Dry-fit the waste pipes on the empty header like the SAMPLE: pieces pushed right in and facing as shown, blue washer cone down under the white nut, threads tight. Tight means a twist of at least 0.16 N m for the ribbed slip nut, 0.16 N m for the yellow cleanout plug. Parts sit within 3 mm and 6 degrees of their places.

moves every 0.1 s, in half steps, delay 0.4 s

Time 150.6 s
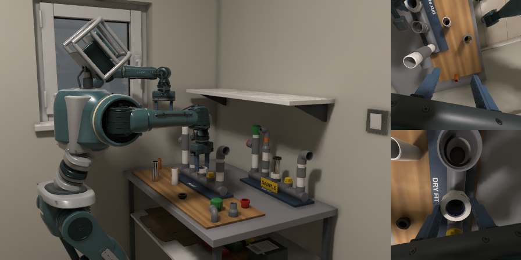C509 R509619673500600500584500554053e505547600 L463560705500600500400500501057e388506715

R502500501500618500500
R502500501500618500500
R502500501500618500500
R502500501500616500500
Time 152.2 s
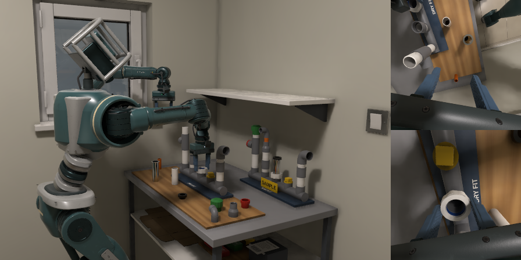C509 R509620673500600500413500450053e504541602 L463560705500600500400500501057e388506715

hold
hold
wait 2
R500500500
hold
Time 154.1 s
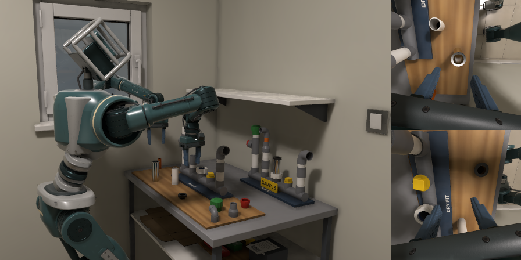C509 R496608646500600501429501430055e512527576 L454598692500600500406500466057e389515719

R500534418500484500500
R502532446499492502500
R500522475497496501500
R500508491
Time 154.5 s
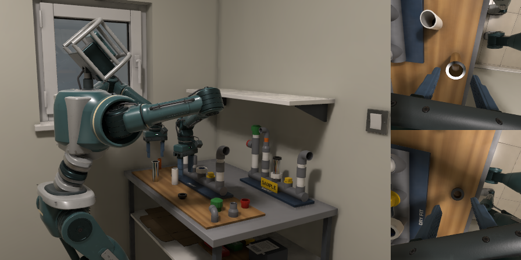C509 R492613624500600501445501416055e515529557 L454608692500600500408500461057e392519720

hold
hold
L500520500e503520506
L498538499e509538509
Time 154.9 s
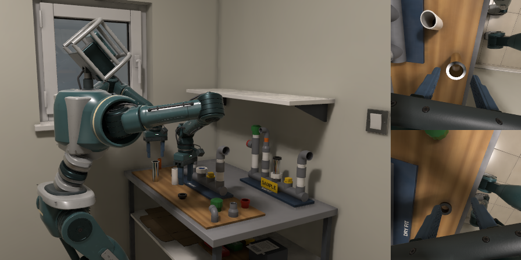C509 R492617617500600500449500414055e515531551 L454608692500600500408500461057e392519720

L497548501e509538509
L499542502
L500526500
hold
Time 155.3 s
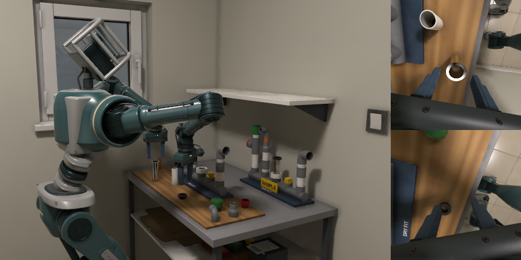C509 R492617616500600500449500414055e515531552 L453612691500600500408500461057e393523721

hold
L500500500502500501460
L500500500502500501460
L500500500500500500460
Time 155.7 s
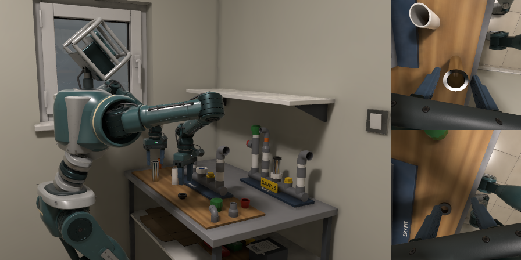C509 R492617617500600500449500414055e515531552 L453618691500600500408500461057e394526722

L500498500500500500460
L500500500500500500490
L500500500500500500490
L500500500500500500490
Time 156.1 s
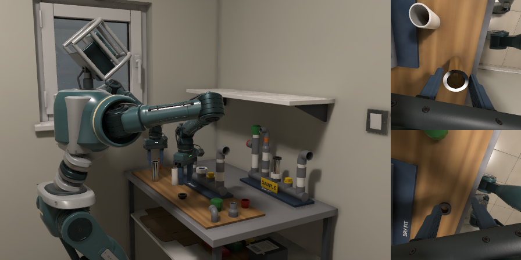C509 R492617616500600500449500414055e515531552 L453618691500600500408500461041e395526722

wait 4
L500474500
L504446500
L519416495500498500500
L536400488
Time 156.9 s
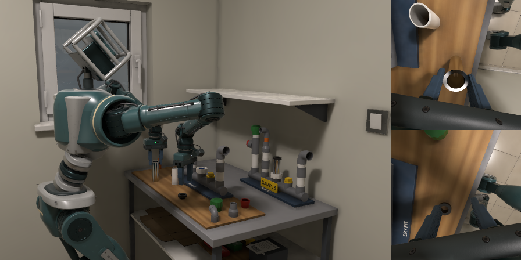C509 R492617617500600500449500414055e515531552 L453618691500600500408500461041e395526722

L563406478500496500500
L587426471500494500500
L604452464500494500500
L613472462500494500500
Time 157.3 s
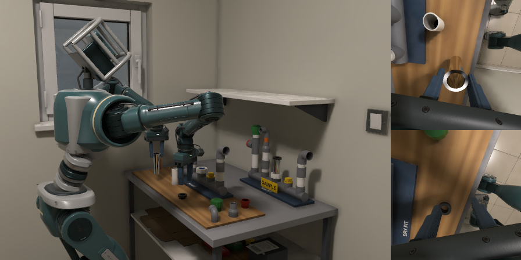C509 R492617617500600500449500414055e515531552 L457602690500600500408500460041e393520720

L617484462501492498500
L620486461501492498500
L617488462501494498500
L610492463501496498500
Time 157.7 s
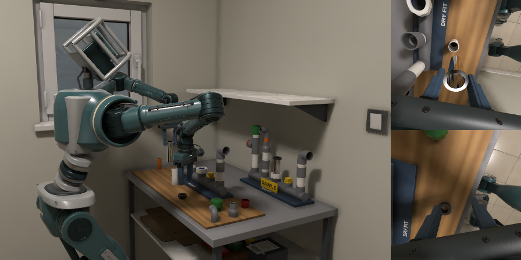C509 R492617617500600500449500414055e515531552 L478590683499600500410499456041e410517710

L589502472
L563510480
L534510492
L512504500501498498500
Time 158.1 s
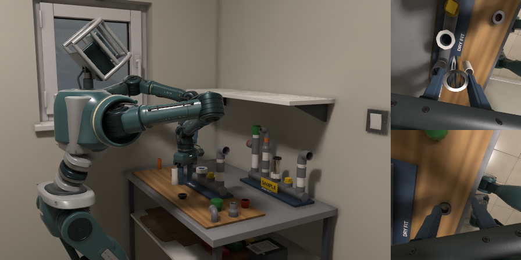C509 R492617617500600500449500414055e515531552 L502588675499600500412499452041e430523694

hold
L499500502
L500502500
L497508501
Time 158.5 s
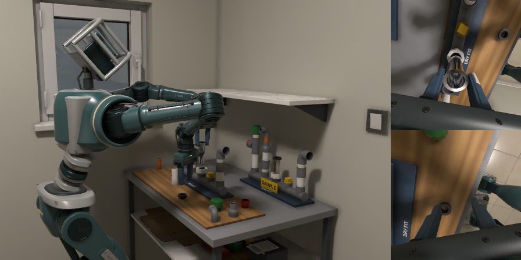C509 R492617616500600500449500414055e515531552 L511589672499600500412499452041e437527685

L497516501
L497522501
L500522500
L500518500
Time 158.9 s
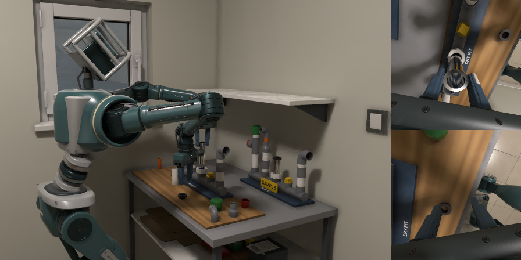C509 R492617616500600500449500414055e515531552 L510590672500600500413500451041e437527685

L500514500
L500512500
L500510500
L500506500
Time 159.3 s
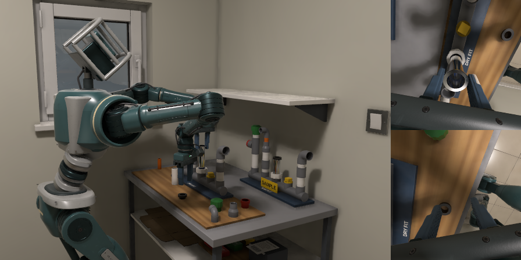C509 R492617617500600500449500414055e515531552 L510594672500600500413500451041e437529686

L500504500
hold
hold
hold
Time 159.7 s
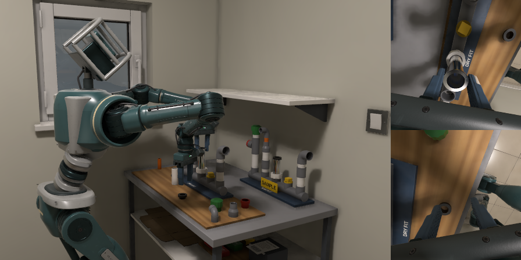C509 R492617617500600500449500414055e515531552 L510597672500600500413500451041e437531686

L500506500
L500514500
L498520499
L498520499
L500520500
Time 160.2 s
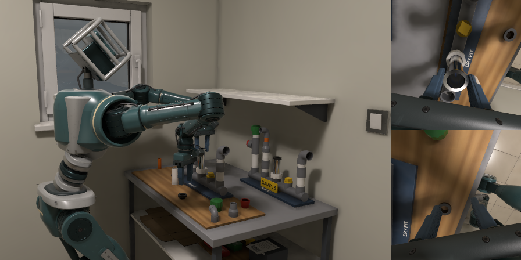C509 R492617617500600500449500414055e515531552 L510597672500600500413500451041e437531686

L500518500501500503500
L500516500
L500512500
L498508499
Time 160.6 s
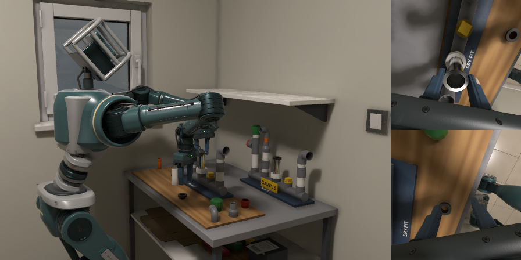C509 R492617617500600500449500414055e515531552 L510601672500600500413500451041e437532686

hold
hold
L500504500
hold
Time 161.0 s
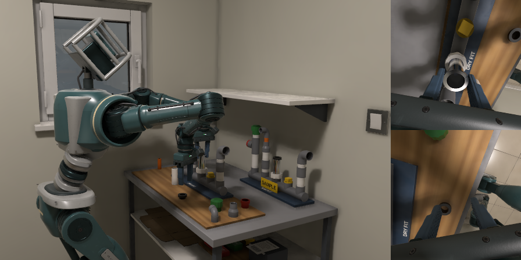C509 R492617616500600500449500414055e515531552 L510604672499600501413500451041e438535685

hold
L500500500
hold
hold
hold
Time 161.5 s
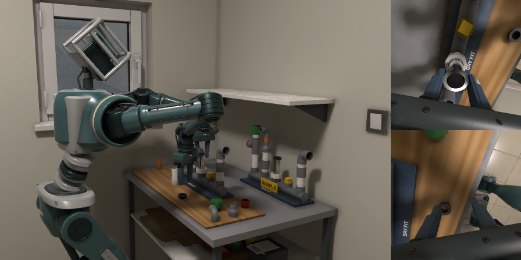C509 R492617617500600500449500414055e515531552 L510604672499600500413499451041e438535685

L500500500500500500527
hold
hold
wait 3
L500502500
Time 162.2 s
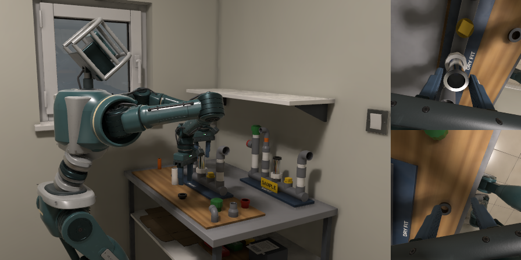C509 R492617617500600500449500414055e515531552 L510604672499600500413499451057e438535685

L500516500
L498536499
L498550499
L500554500499502497500
L501550498
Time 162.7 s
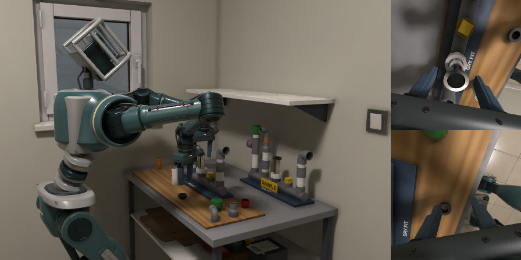C509 R492617617500600500449500414055e515531552 L510604672499600500413499451068e438535685

L500542500
L500524500
L500510500
hold
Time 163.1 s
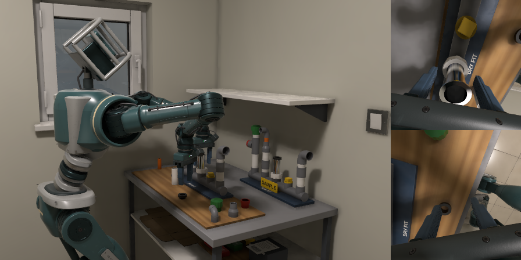C509 R492617617500600500449500414055e515531552 L510613672499600500413500451068e439540685

L500500500500500500460
L500500500500500500460
L500500500500500500460
L500500500500500500460
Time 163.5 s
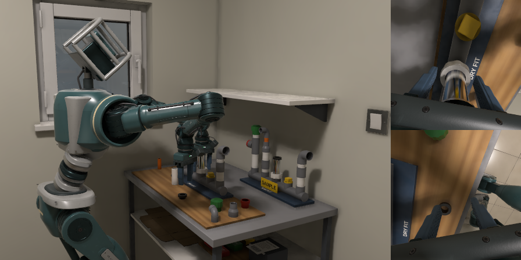C509 R492617617500600500449500414055e515531552 L510619671500600500412500452068e439543685

L498500499500500500490
L498500499500500500490
L498500499500500500490
hold
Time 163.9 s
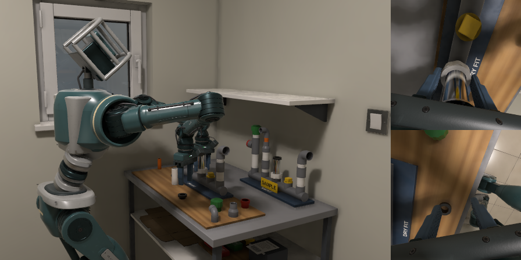C509 R492617617500600500449500414055e515531552 L510619672500600500412500452053e439543685

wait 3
L498500499499546502500
L498500499499592502500
L498500499499612502500
L498500499499614502500
L498500499499616502500
L498500499501616503500
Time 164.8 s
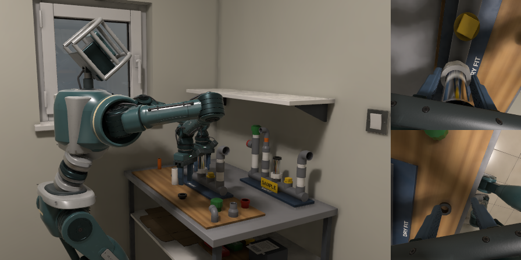C509 R492617617500600500449500414055e515531552 L510619672500600500404500472053e439544685

L498500499501614503500
L500500500501614503500
R500500500 L500500500499614502500
L500500500500614500500
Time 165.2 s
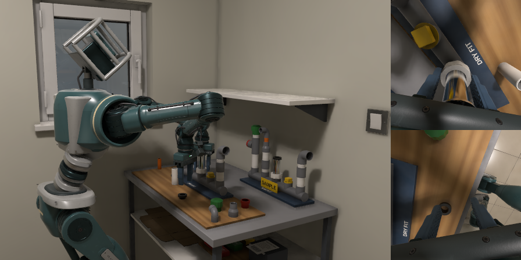C509 R492617617500600500449500414055e515531552 L510619672500600500415501552053e438545686

L500500500500616500500
L500500500500616500500
L501500498500614500500
L499500497499614502500
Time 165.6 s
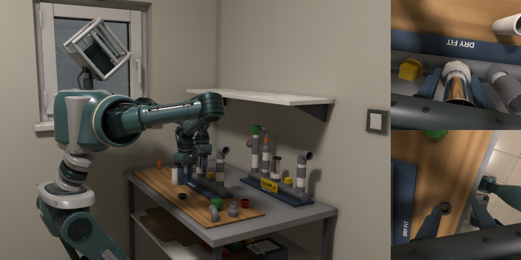C509 R492617617500600500449500414055e515531552 L510619672500600500481500598053e438547686

L499500497499614502500
L499500497499616502500
L499500497499616502500
L499500497499614502500
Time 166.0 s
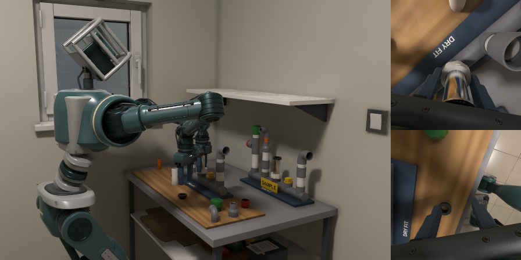C509 R492617617500600500449500414055e515531552 L510619672500600500560500580053e438548687

L499500497499614502500
L499500497498614503500
L499500497500602504500
L499500497501586503500
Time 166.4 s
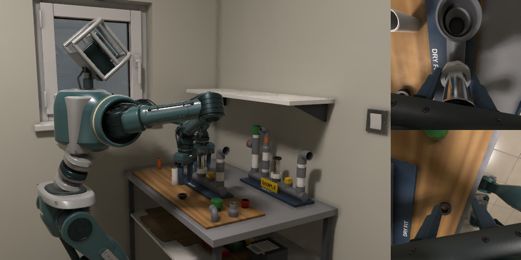C509 R492617617500600500449500414055e515531552 L510619672501600500600499508053e438549687

L498500499502568501500
L498500499502552501500
L498500499501536503500
L498500499501524503500
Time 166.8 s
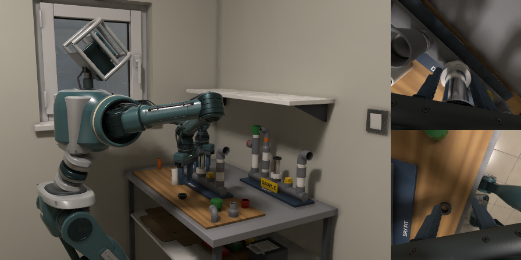C509 R492617617500600500449500414055e515531552 L510619672500600500577499437053e438550687

L498500499502514501500
hold
hold
L498500499502502501513
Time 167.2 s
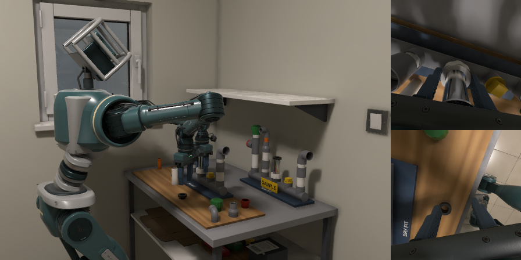C509 R492617617500600500449500414055e515531552 L510619672500600499552499415053e438550687

hold
hold
L500500500500500500500
R500502504 L500496500
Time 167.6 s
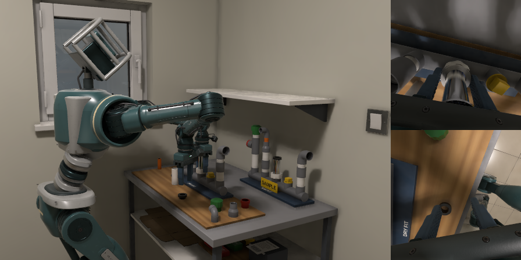C509 R492617617500600500449500414055e515531552 L510619672500600500549499413053e438550687

R495512518500496500500 L500474500
R492524535500488500500 L502446501500498500500e500462504
R487536552500478500500 L499412502500496500500
R485546560500472500500 L492390502500494500481
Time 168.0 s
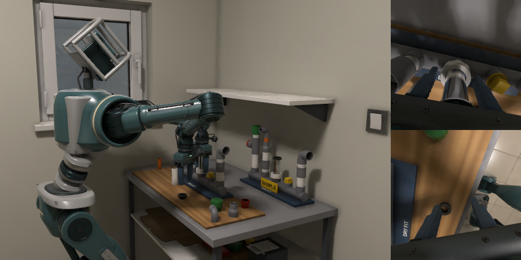C509 R492617617500600500449500414055e515531552 L510619671500600500548500412066e438550687

R487546552500478500500 L476384503500486500500
R491538536501486498500 L456398505499476502500
R495522518 L429442509499470502500
R499508506502498501500 L406494509500466500500
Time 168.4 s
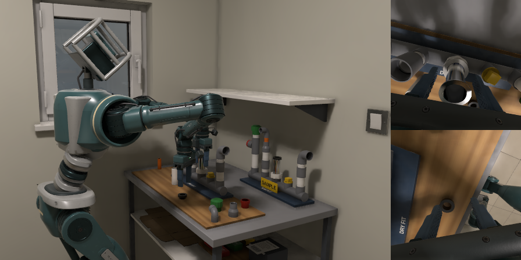C509 R490623625500600500459499409055e515535565 L510606671500600500550500413066e436540690

L397536512500464500500
R500498500 L400558511499464502500
L403568510499464502500
L403570510499466502500
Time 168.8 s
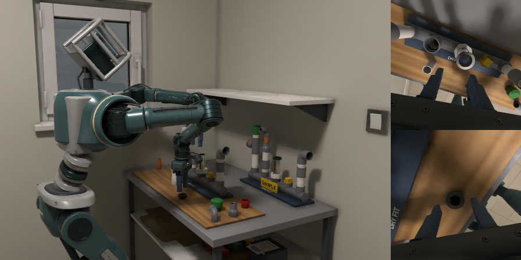C509 R488630631500600500467500405055e515539571 L499589673500600500564500423047e426530702

L405570511499468502500
L410570510499474502500
L430562507500482500500e459520525
L452550503500490500500e473514515
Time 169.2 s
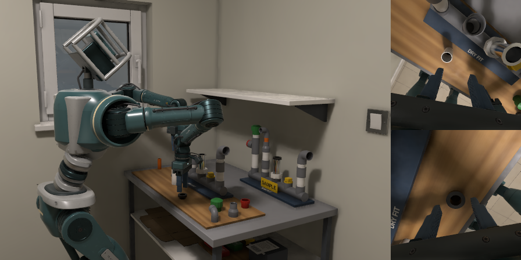C509 R488630632499600500467500405055e515539571 L478600675501600500582500443047e412533714

L476528503
hold
hold
hold
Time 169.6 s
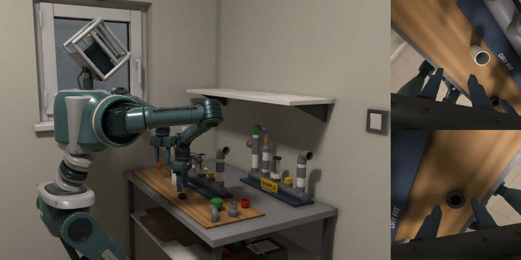C509 R488630632500600500467500405055e515538571 L462613677500600500590500457047e404537720

R500516500
R500530500
R500534500
R500528500e499512511
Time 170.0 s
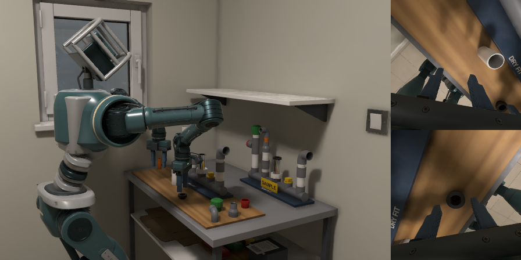C509 R488630631500600500467500405055e515539571 L459616677500600500591500458047e402538721

R500518500e499502511
Re498500503
hold
R499502497500500500460
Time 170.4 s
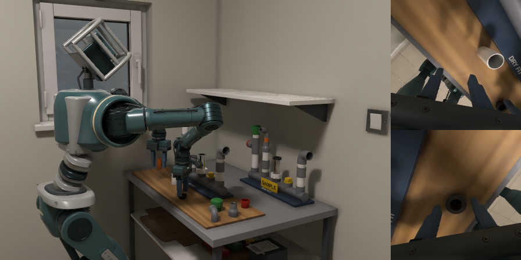C509 R488635632499600500467500405055e515541572 L459616677500600500591500458047e402538721

R500496500501500498460
R500500500500500500460
R500500500500500500460
R500502500500500500460
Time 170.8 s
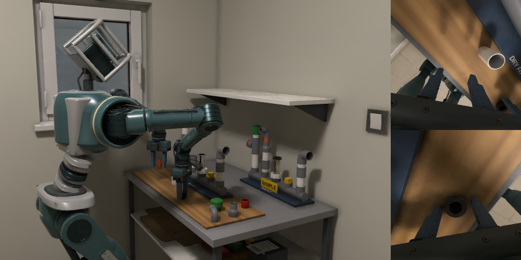C509 R488637632500600500467500405055e515542573 L459616677500600500591500458047e402538721

hold
hold
hold
R500474500
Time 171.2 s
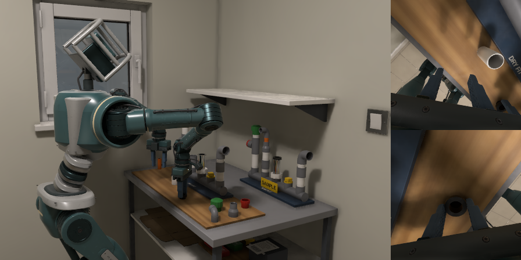C509 R488637632500600500467500405039e515542573 L459616677500600500591500458047e402538721

R501444503
R506412510500498500500
R508394518
R515388531500496500500e491442500
R523392545e489446512
